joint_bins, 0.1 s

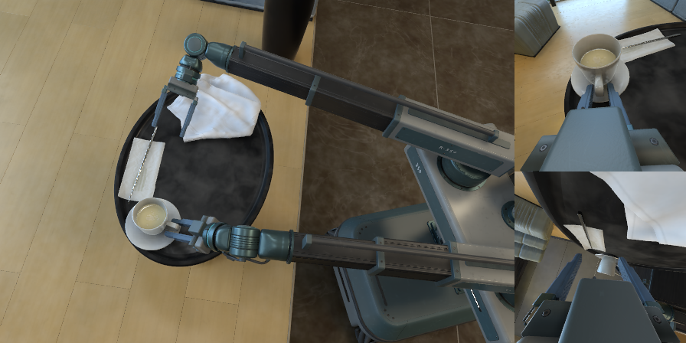R joints 33 207 213 58 -89 78, 852 -451 725, 48 70 -53, -87 45 -18, 70. L joints -18 144 169 21 -41 -28, 883 -162 706, 65 -46 -61, -58 -81 0, 26. Torso joints 363. Camera 850 186 1745, -19 -40 -90, -97 23 10

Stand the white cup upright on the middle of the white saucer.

128 128 128 128 128 128 224 128 128 128 128 128 128 95 128
